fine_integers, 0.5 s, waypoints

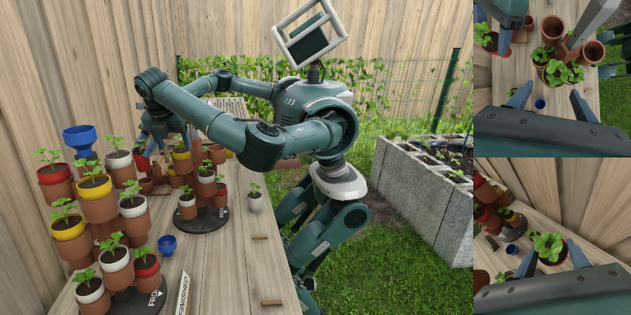R 631 87 252, 47 53 -70, 75 -67 0, 55. L 489 212 321, -9 -40 -91, -97 24 -1, 72. Base. Camera 341 955 611, -4 -91 -41, -100 5 -2
63122,8727,25208,-24101,-10781,-10062,5473,48939,21241,32074,17147,-22007,3716,7233,0,0,0

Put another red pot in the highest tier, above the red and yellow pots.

54569,5906,35590,-21600,-13942,-8919,5282,54642,26361,29009,13044,-26214,1605,7233,-17,7,1
